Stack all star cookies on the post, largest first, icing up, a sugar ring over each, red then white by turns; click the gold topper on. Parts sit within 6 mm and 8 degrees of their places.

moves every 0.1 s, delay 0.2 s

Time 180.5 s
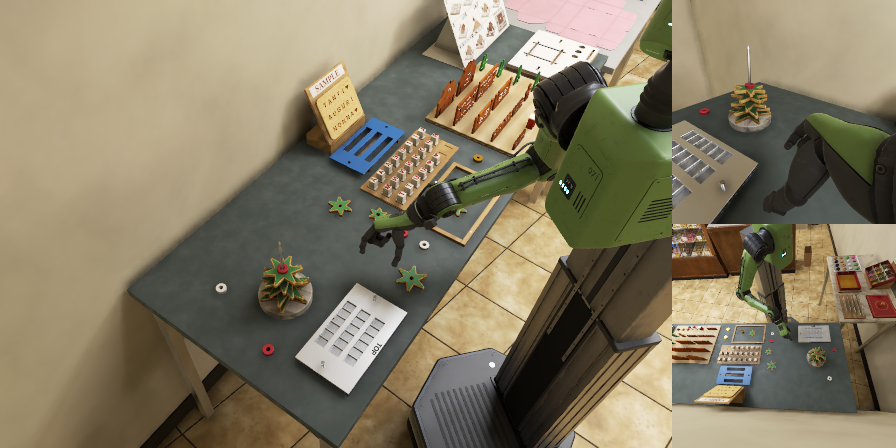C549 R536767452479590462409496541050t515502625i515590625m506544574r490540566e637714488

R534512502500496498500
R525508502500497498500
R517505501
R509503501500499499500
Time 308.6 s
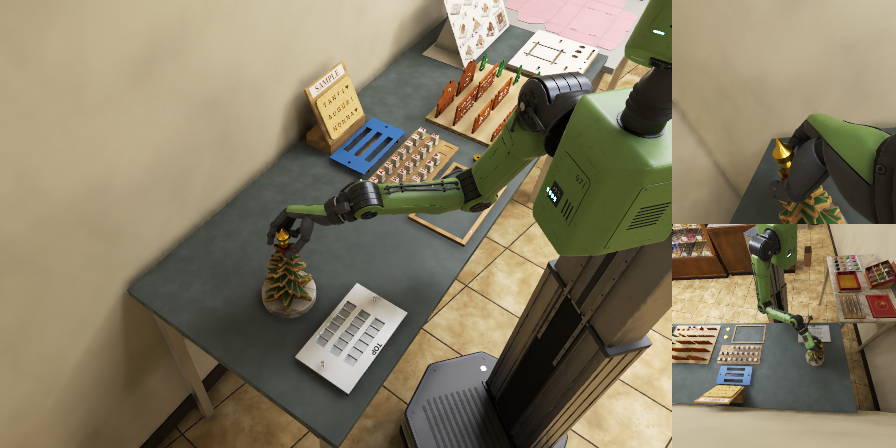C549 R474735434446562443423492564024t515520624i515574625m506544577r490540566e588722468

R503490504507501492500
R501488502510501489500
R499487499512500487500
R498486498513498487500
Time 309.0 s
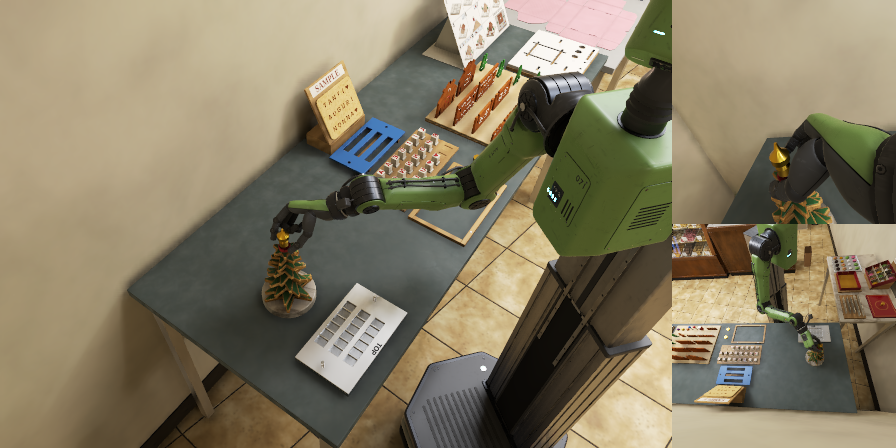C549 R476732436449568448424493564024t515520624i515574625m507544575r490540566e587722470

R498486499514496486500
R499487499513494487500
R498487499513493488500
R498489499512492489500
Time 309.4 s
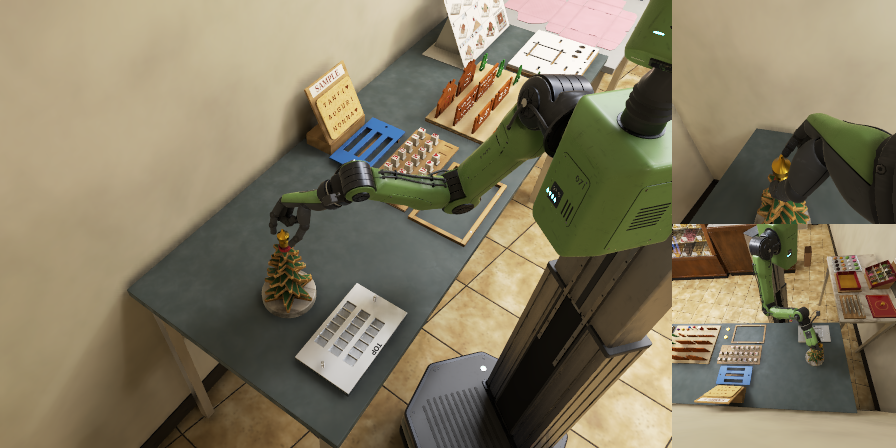C549 R476727437465585461421496561024t515520624i515574625m507543574r490540566e576720464

R498491498510491491500
R499493498508492494500
R499495499505495496500
R500497500503497498500
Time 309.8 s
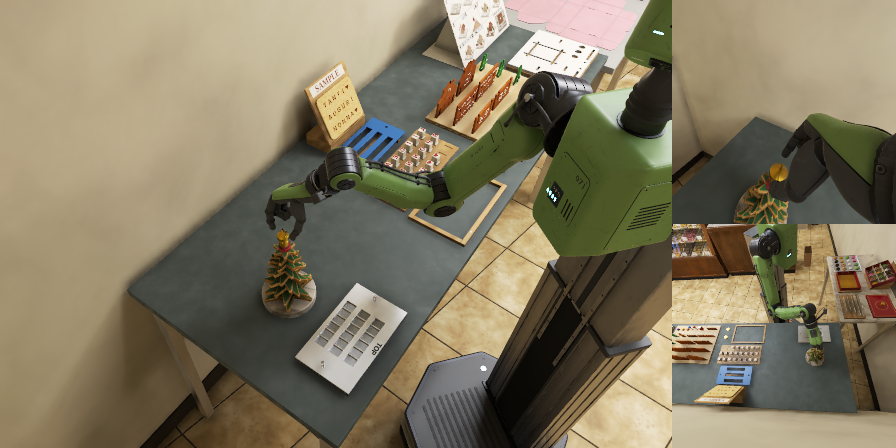C549 R476723437484595474414499551024t515520624i515574625m507543574r490540566e565716459

R500499500501499499500
hold
hold
R500501500t500504500i500495500
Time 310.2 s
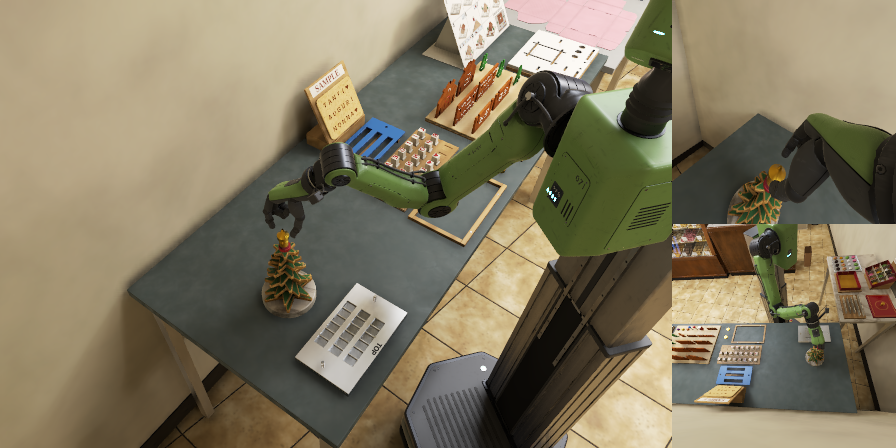C549 R476721437489597478411500546024t515520624i515574625m507543574r490540566e562715457

hold
R500501500t500504500i500495500
Rt500503500i500495500
Rt500503500i500495500
Ri500495500
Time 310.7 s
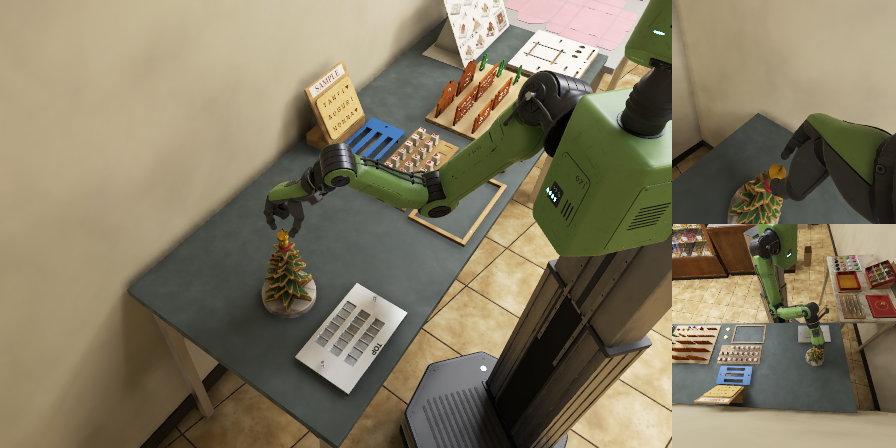C549 R476722437489597478411500546018t515523624i515569625m507543574r490540566e562715457

Rt500503500i500495500
Rt499503500i500495500
Rt499503500i500495500
Rt500503500i501495500
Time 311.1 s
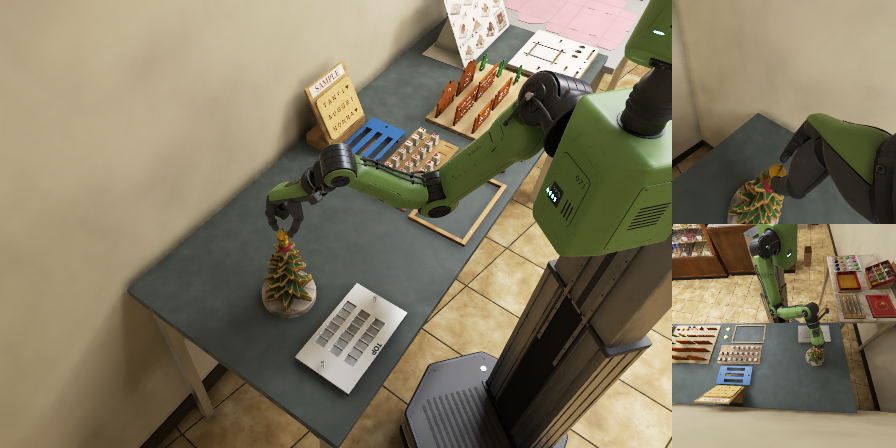C549 R476722437489597478411500546012t516526624i515563626m507543574r490540566e562715457

Rt500504500i501495500
Ri501494500
Rt500504500i500495500
Rt500504500i500495499
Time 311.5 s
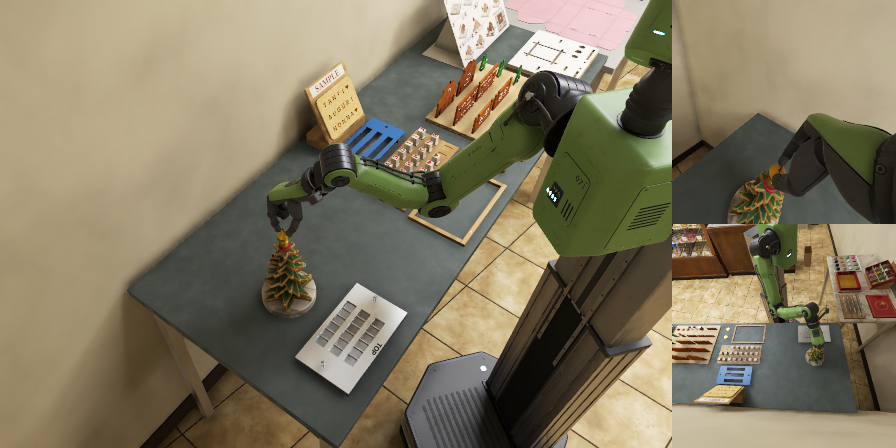C549 R476722437489597478411500546005t515530624i516557626m507543574r490540566e562715457

Rt500504500i500500499
Rt500501500i500497499
R500502500t501507498i502491497m500500499r500500499
R500504500t501507498i502488497m500500498r500500498
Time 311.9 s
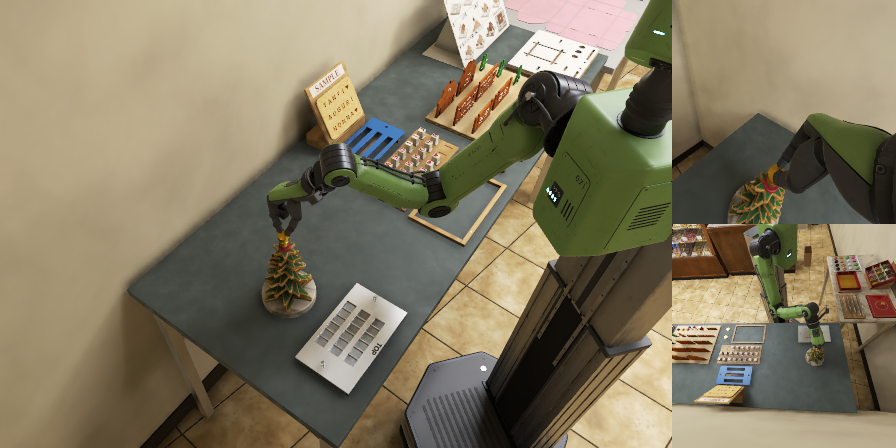C549 R476722437489597478411500546000t515533624i516554626m507543574r490540566e562715457

R501506500t501509497i502488496m500500497
R501509500500499500500t501510497r500500498
R500512500t501511497i502489496m500500498
R501514500
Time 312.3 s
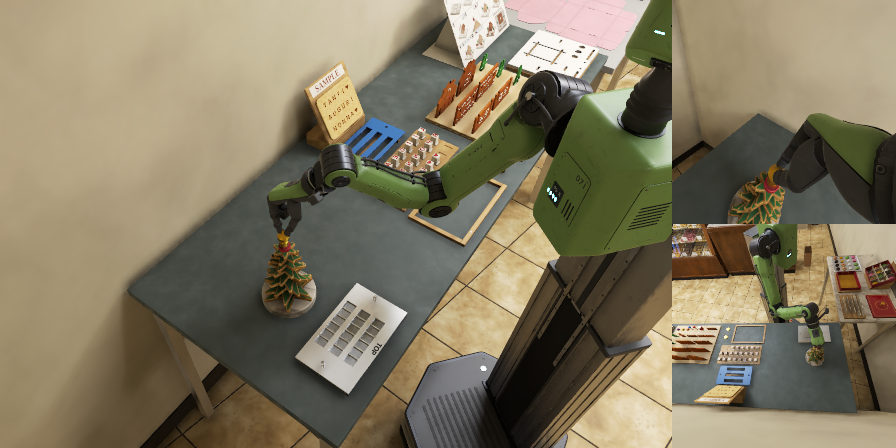C549 R476722437488597478411500546000t515534624i517552626m507543572r490540564e563715457

R501516500t500506498i501493497
R501517500
hold
hold
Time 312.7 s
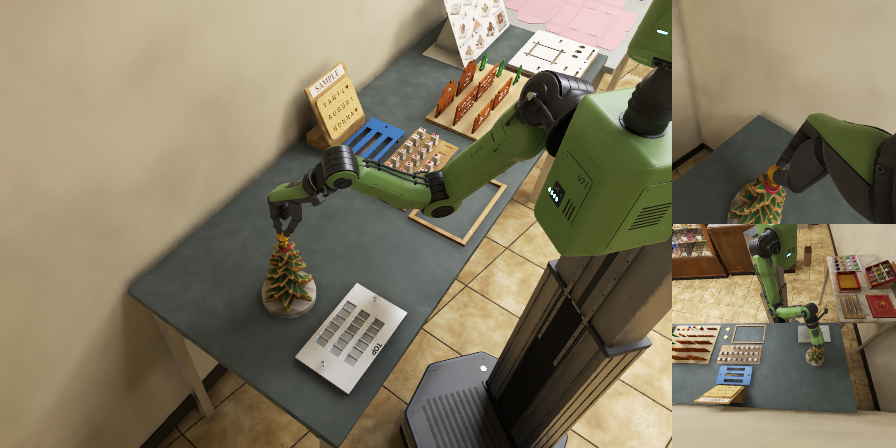C549 R476723437486596478411498545000t516534624i517552626m507543571r490540563e564716458

R501516500
hold
hold
R500519500
R500521500
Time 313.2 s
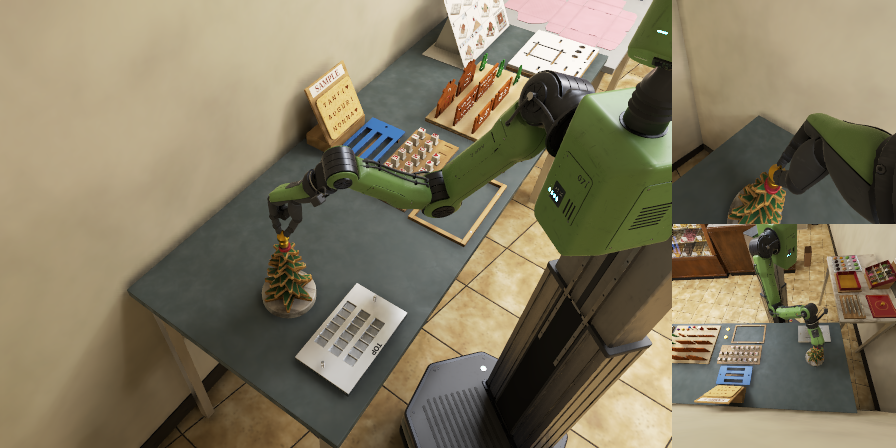C549 R476723437486596478411497545000t515534623i516553626m507543571r490540563e564716458

R501523500
R500525500
R500526500
R500527500501500495500
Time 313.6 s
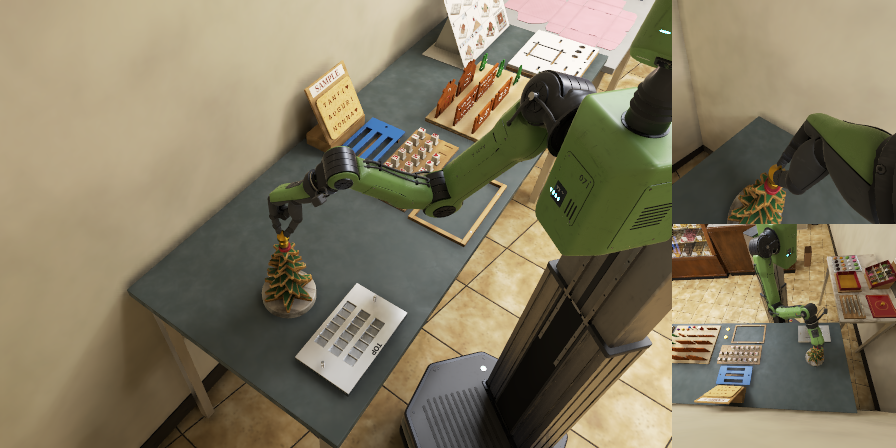C549 R476723437485596477411497545000t515534623i516553625m507543571r490540563e564716458

hold
hold
R500522500
R501517500
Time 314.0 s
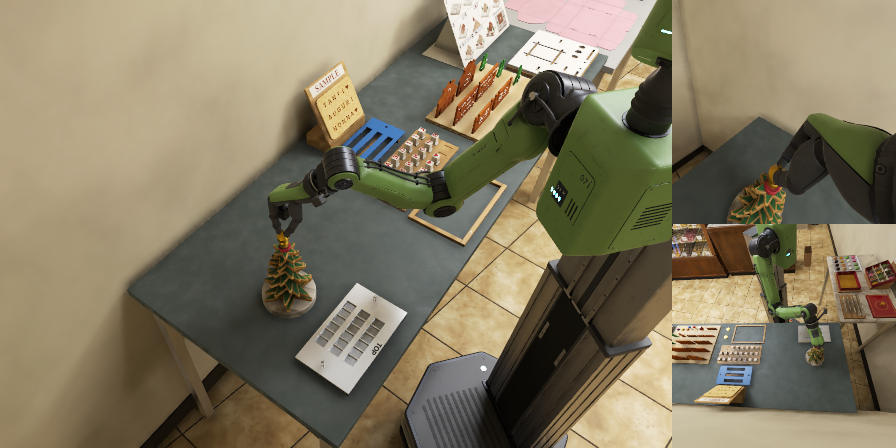C549 R476723437485596478411496545000t515534623i516553625m507543571r490540563e564716458

R500511500
R501506500500501497500
R501503500
R501500500500501498500
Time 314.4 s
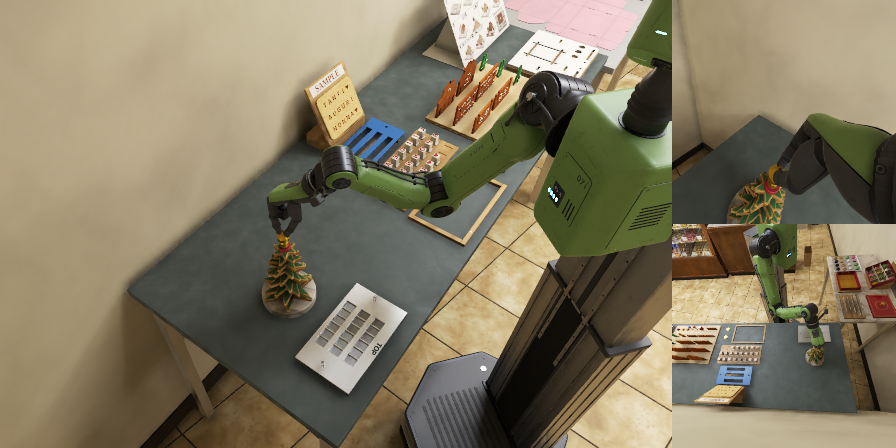C549 R475723437487597478411498545000t515534623i516553625m507543571r490540563e563716458

R501499500
R501498500m500500501
Rt501506499i502490497
Rt501507498i502488496
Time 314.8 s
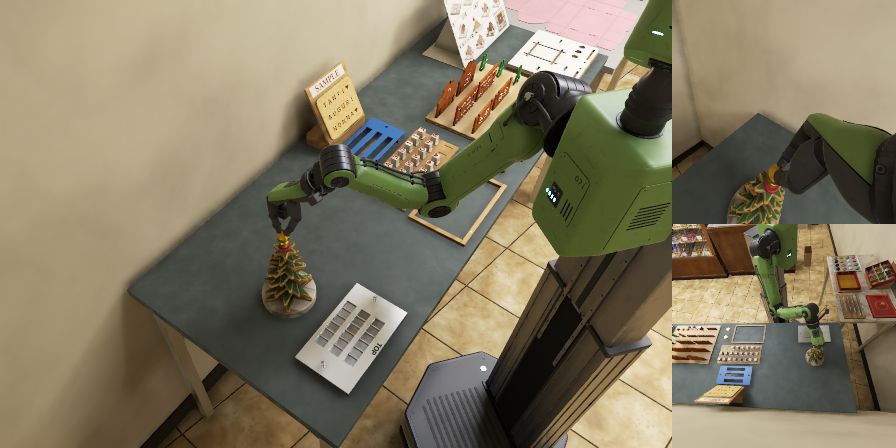C549 R476723437489597478411500546000t515534623i516553626m507543571r490540563e563715457

Rt501508498i502487496m500500499
R500499499t501510497i502486494
Rt502511497i503485494r500500499
R501497499t502512496i503484494
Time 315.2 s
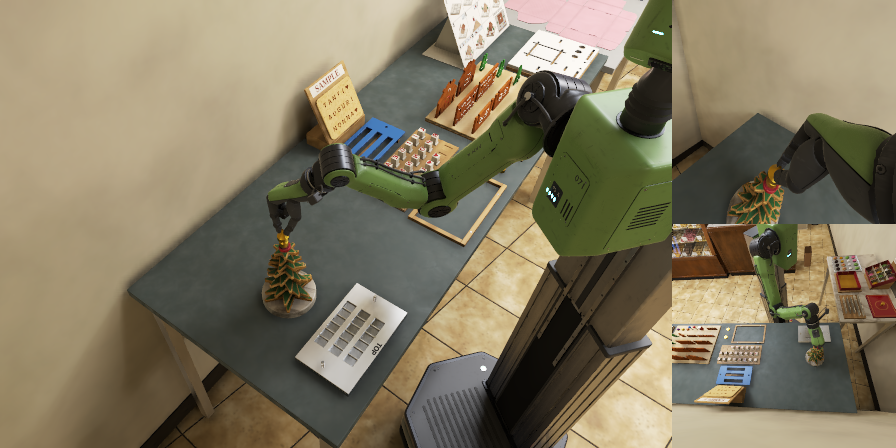C549 R476722437489597478411500546000t515535624i516553626m507543571r490540563e562715458

R501496499t503514496
Rt502515495i501481492m500500499
Rt503517494i501481491r500501499
R501497498t503518494i501480491
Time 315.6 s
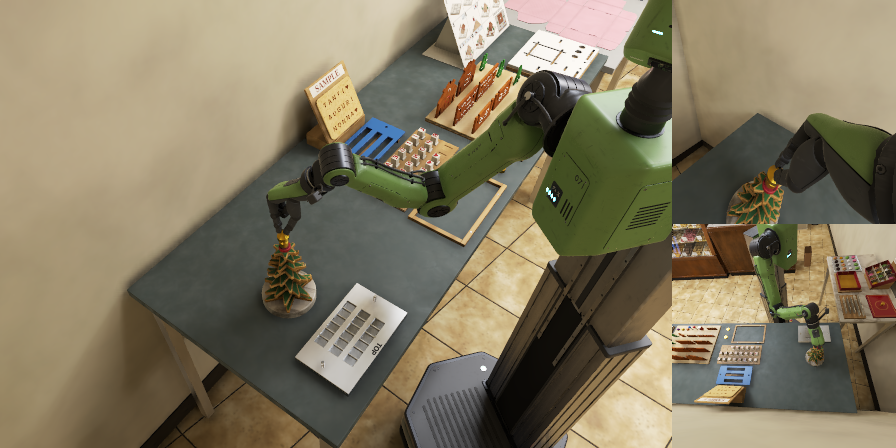C549 R476722437489597478411500546000t515535624i520551626m507543570r490540562e562715457

Rt504520493i502479490
Rt504515495i503483493
R501499499t501505499i501494498
R501500499t500499500i501500500
Rt501497500i501502500
R502500500t501496500i501502500
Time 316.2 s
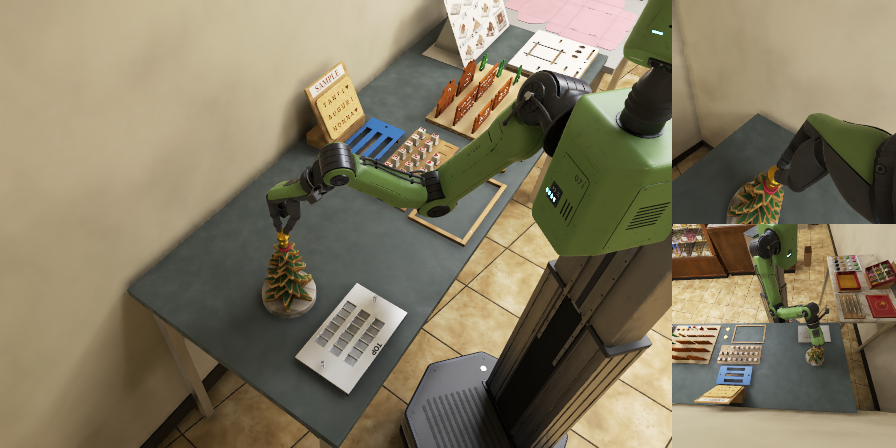C549 R475722437489597478411500546000t514535624i517552626m507543569r490541561e562715457

Rt500495500i500503500
Rt500488500i498516499m500500502r500499502
Rt500485500i498523498m500500504r500499504
Rt500490500i498517499
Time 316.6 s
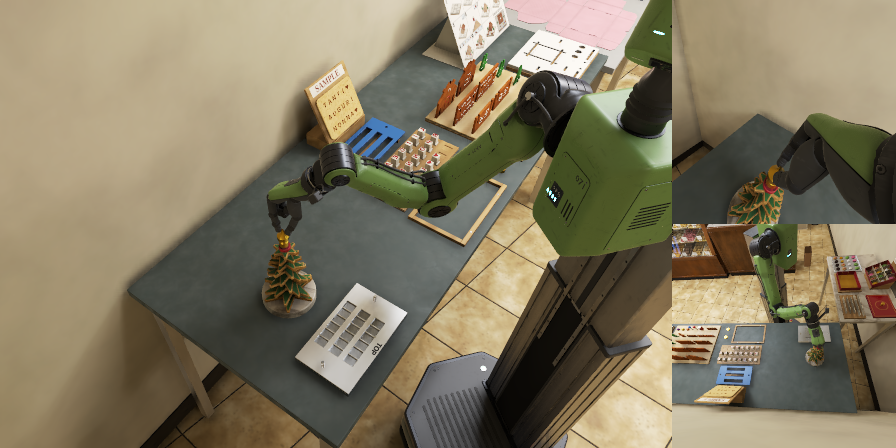C549 R476721437488597478411500546003t514531624i517555626m507543569r490541561e562715457

Rt500497500i499507500
Rm500500501r500500501
Rt501501500r500500501
hold
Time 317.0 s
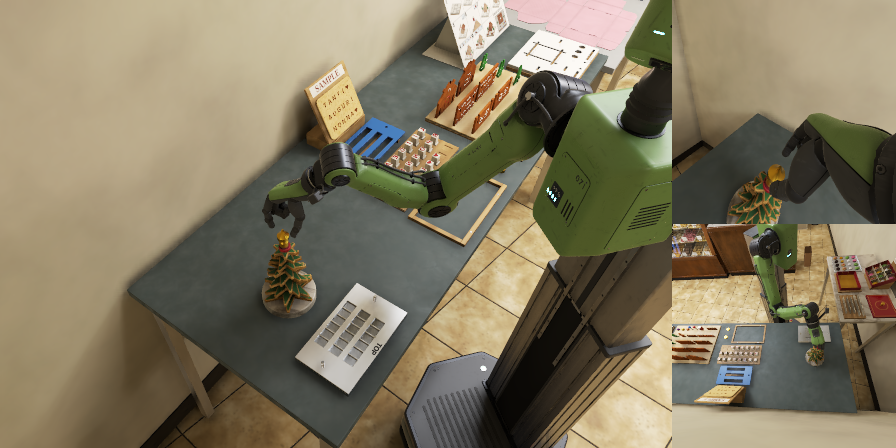C549 R476722437489597478411500546025t514519624i515575625m507543573r490540565e562715457

hold
R501503499498502501500
R501507500495505503500
R501511500493507504500
R502512501492508505500
R502513501493507505500
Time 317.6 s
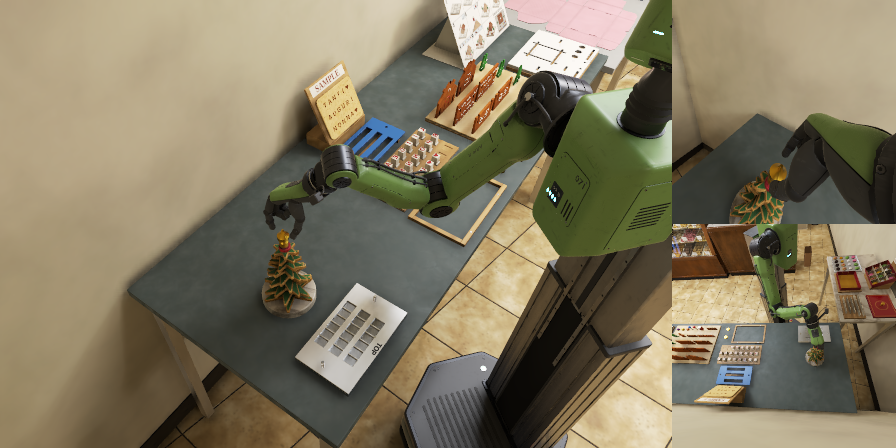C549 R476723437486596475413500549024t515520624i515574625m507543574r490540566e564716458

R501512501495505504500
R500509500497502502500
R500507500
hold
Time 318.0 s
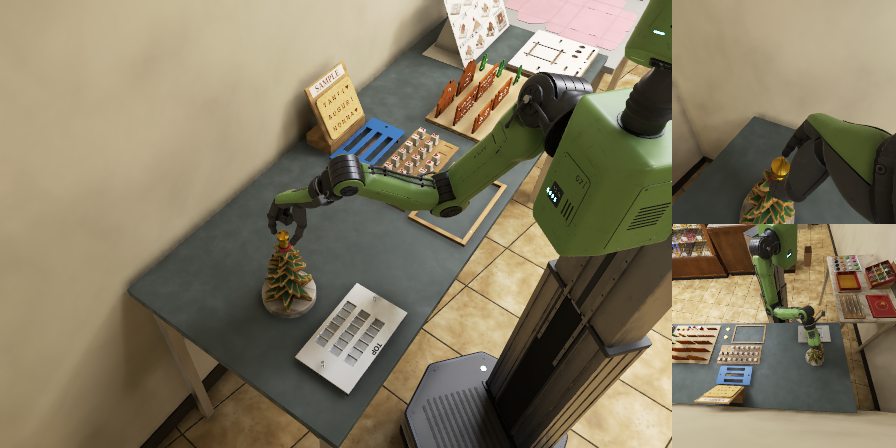C549 R476728437477592468418500558024t515520624i515574625m507543574r490540566e570719461

hold
hold
Rt500504500i500495500
hold
Rt500504500i500495500
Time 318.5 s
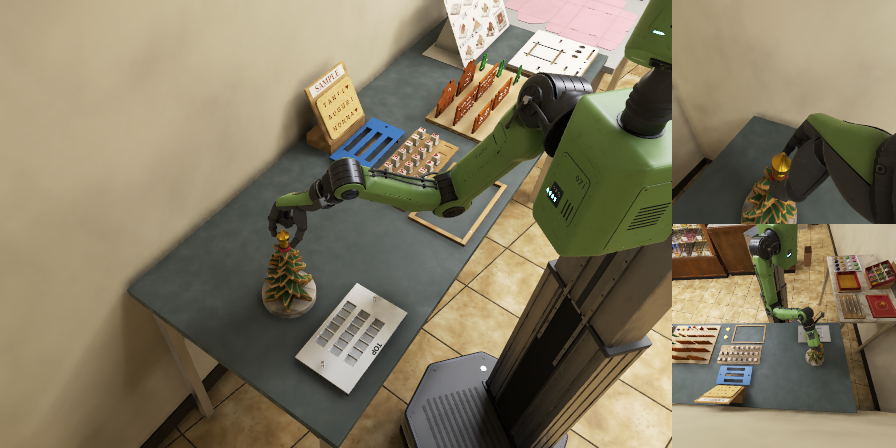C549 R476730437477591467418500558024t515520624i515574625m507543574r490540566e571719461

Rt500504500i500495500
Ri500495500
Rt500503500i500495500
Rt500504500i500495500
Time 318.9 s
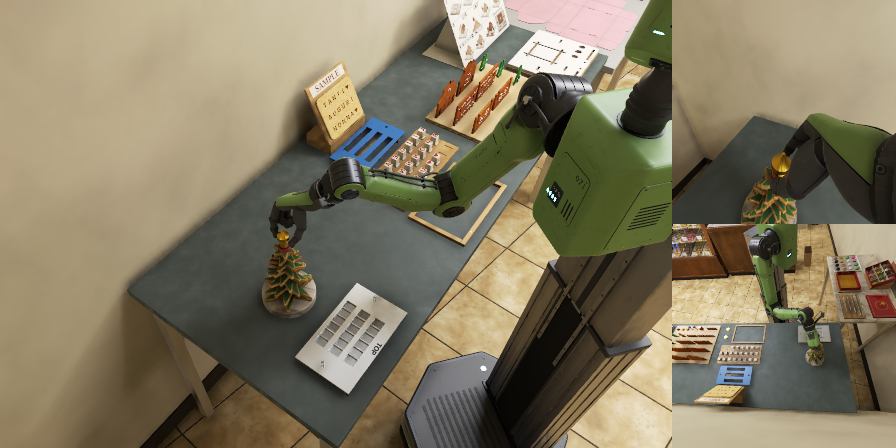C549 R476730437477591467418500558016t515524624i515568625m507543574r490540566e571719461

Ri500495500
Rt500504500i501495500
Rt500502500i501497499
Rt500508498i501491497m500500499r500500498
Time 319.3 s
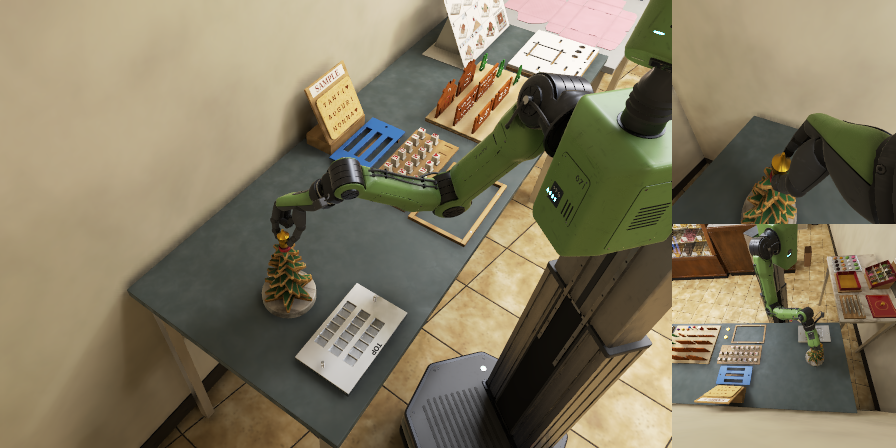C549 R476730437477591467418500558010t515528624i515563626m507543574r490540566e571719461

Rt501514496i502485495m500500497r500500497
Rt501517495i502483494
Rt502517495i503483494m500500497r500500497
Rm500500497r500500497
Rm500500497
Rm500500497r500500497
hold
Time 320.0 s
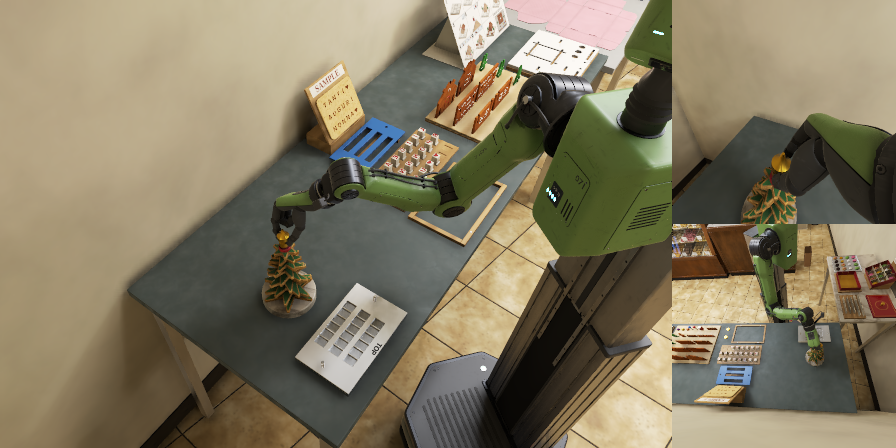C549 R476730437476591467418500558007t515530624i516560625m507543570r490540562e571719461

Rm500500497r500501497
hold
Rm500500497r500501498
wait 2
R500497498m499501499r500501499
R501496498
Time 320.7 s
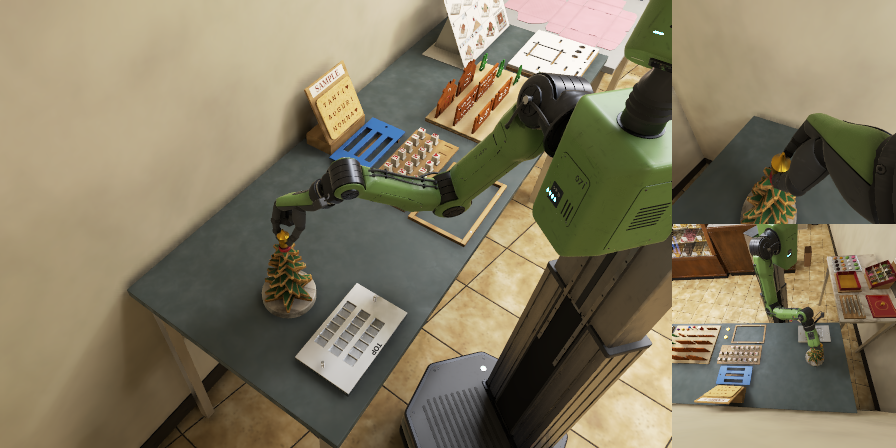C549 R476730437476591467418500558007t515530624i516560625m507543564r490542557e571719461

R500496499
hold
hold
R501496498
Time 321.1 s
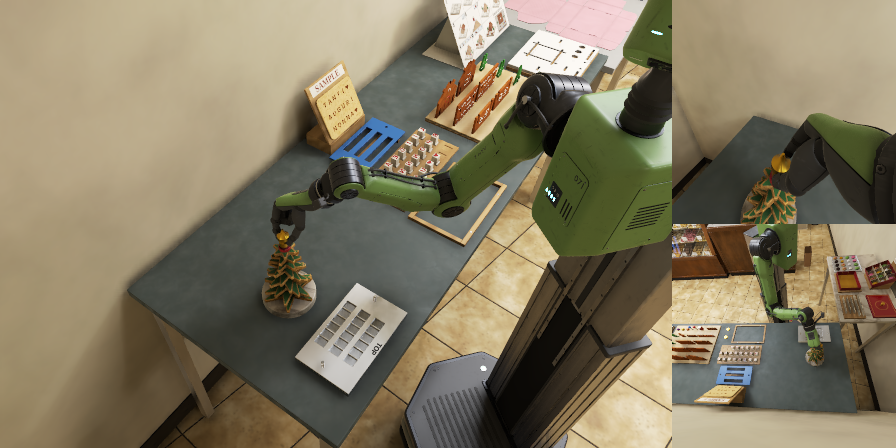C549 R476730437477592467418500558008t515530624i516560625m506544563r490543556e571719461

Rt503513496i502488496
R501497498t501504499i501496499
Rt500499500i500501500
R501498498t500498500i500502500
R501499498t501497500i500502500
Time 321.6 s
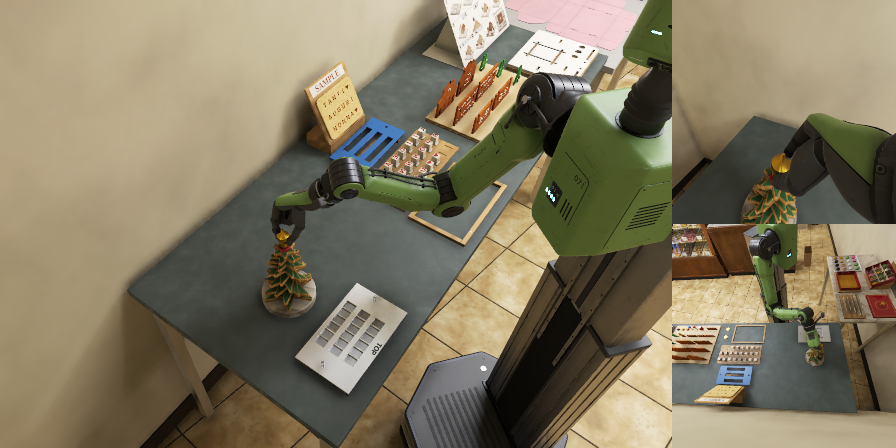C549 R476730437477591467418500558008t514529624i516561625m506544563r490543556e571719461

Rt501496500i500503500
Rt501488500i500512499m500501503r500498504
R501500500t500482500i500523499m500499504r500499505
R501500501t500483500i500522499m500498508r500499505
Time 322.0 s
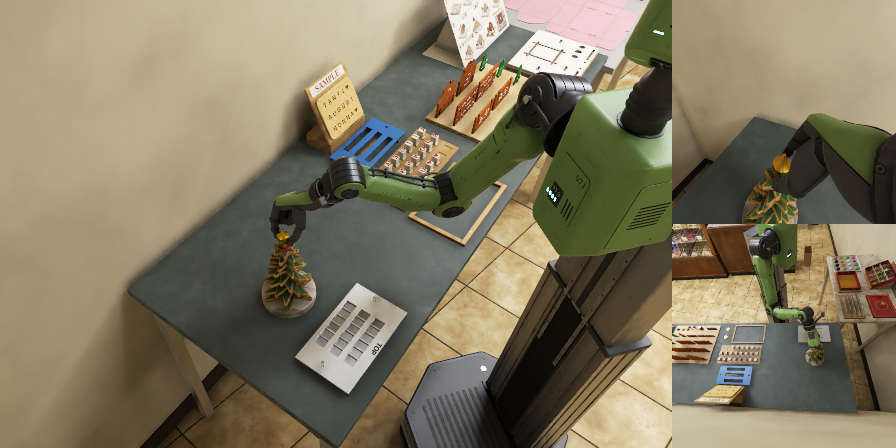C549 R476729437476591467418500558014t515526624i515565626m506544563r490543556e571719461

R502499502500501500500i500512500m500499508r500499506
R503498504t500496500i500502500r500499505
R505496507501502500500m500501503
R509495511502502500500r500500502
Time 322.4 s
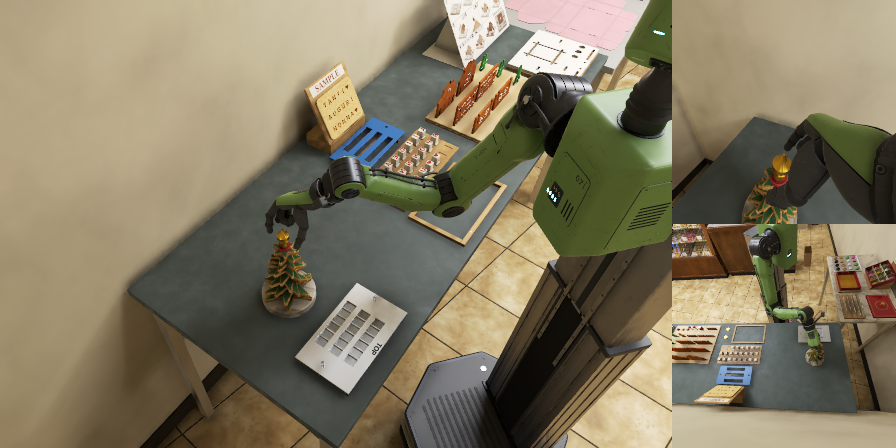C549 R476729437476591467419500558043t515508624i515588625m506543571r490541562e571719461

R514492515503503500500m500500501
R519489517504503500500
R526484517505502500500
R531480515506502500500
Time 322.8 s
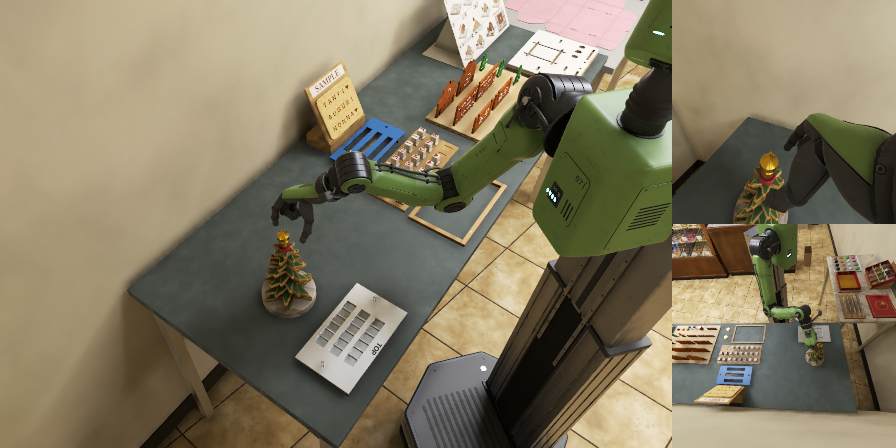C549 R480727441475592470421498561044t515507624i515587625m506544574r490540566e573719466

R533479512506501500500
R532479509505500501500
R527482507504500501500
R522486506503501500500
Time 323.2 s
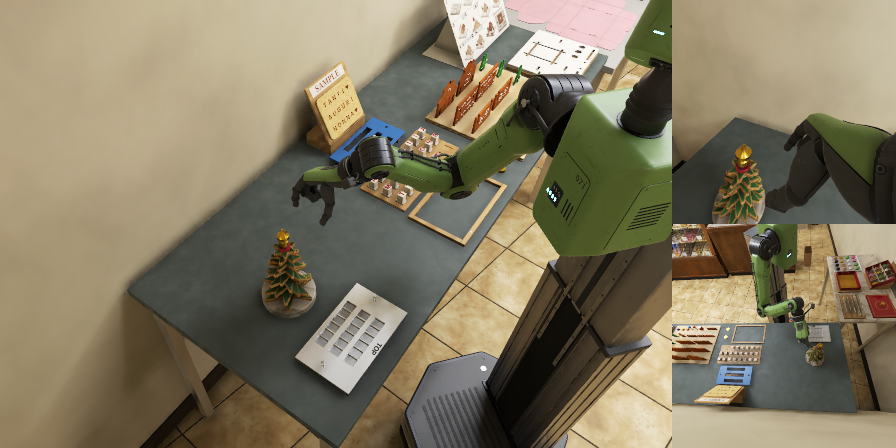C549 R493719449474594478422493562043t515507624i515587625m506544574r490540566e578717475

R516490504502501499500
R511493502
R505496500501500500500
R501499500
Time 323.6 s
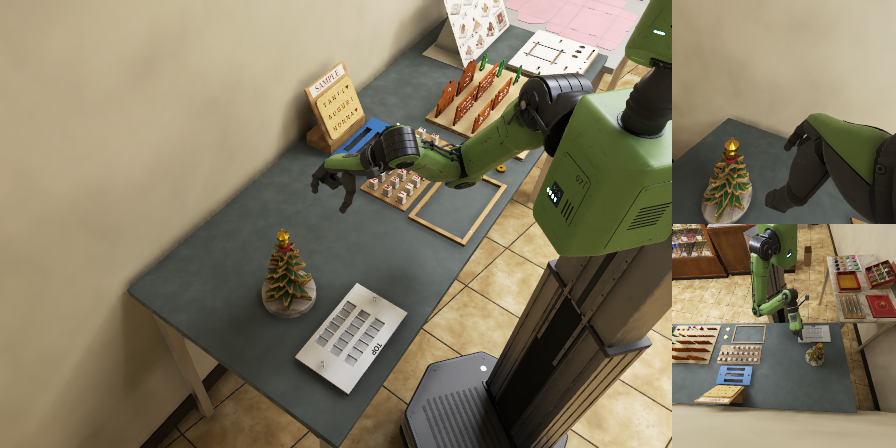C549 R502712452473595483423489563043t515507624i515587625m506544574r490540566e581716481

R500500500
hold
hold
hold
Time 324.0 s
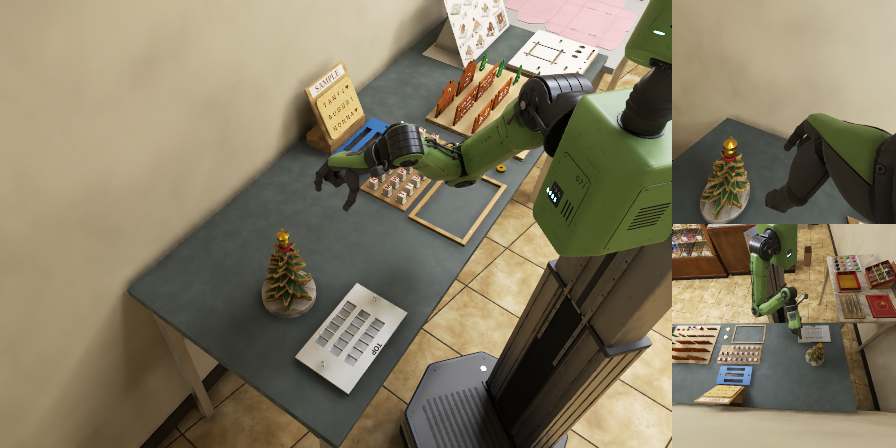C549 R504711452473595483423489563043t515507624i515587625m506544574r490540566e581715482

hold
hold
hold
hold
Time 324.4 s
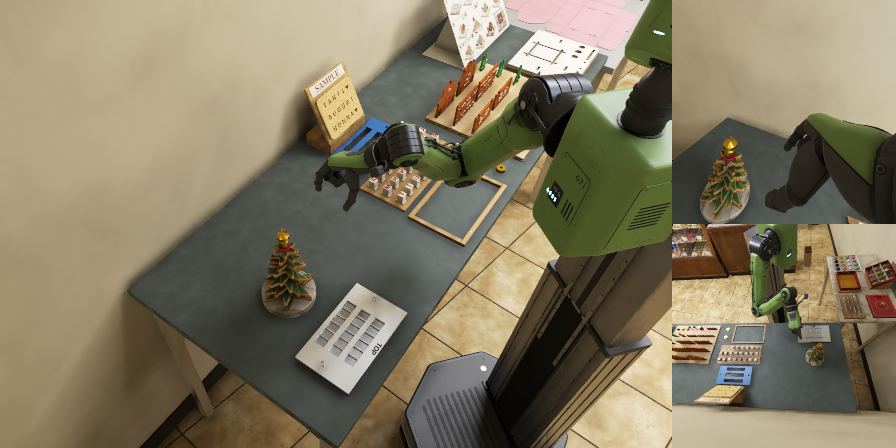C549 R504711452473595483423489563043t515507624i515587625m506544574r490540566e581715482

hold
hold
hold
hold
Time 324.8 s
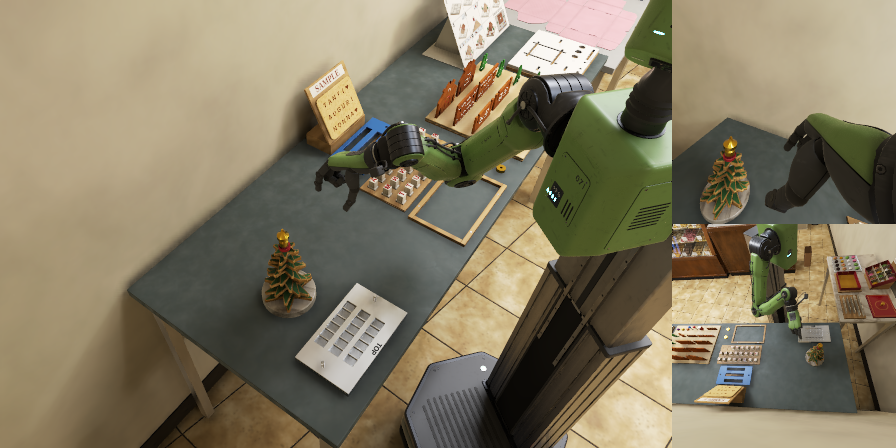C549 R504711452473595483423489563043t515507624i515587625m506544574r490540566e581715482

done
